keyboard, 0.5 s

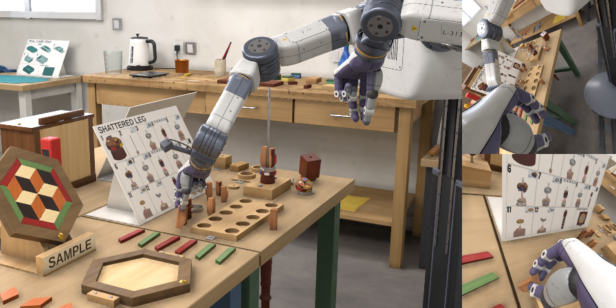R -127 523 1625, -18 98 -5, -26 0 97, 8, tips 16 34 124, 24 58 125, 7 58 125, -10 42 57, -22 41 52. L 258 217 1239, 0 100 0, 18 0 -98, 19, tips 15 -30 125, 24 -64 125, 7 -64 126, -10 -40 66, -21 -39 59. Base. Camera 587, 0 23 97, 100 0 0

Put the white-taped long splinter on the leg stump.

R> d9 r20 w12 k1 e9 x8 index 0 -1 0 ring 0 1 -1 little 0 0 -1
